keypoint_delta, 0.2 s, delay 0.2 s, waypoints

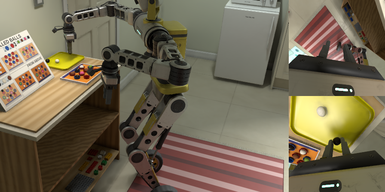R -448 770 1998, -1 100 1, -36 -1 93, 25. L -136 698 1252, -10 99 -3, -29 0 96, 42. Base. Camera 851, 2 48 88, 100 -4 0

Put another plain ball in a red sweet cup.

R573501430500500503503500494 L502500500497499499499500500 B500500500
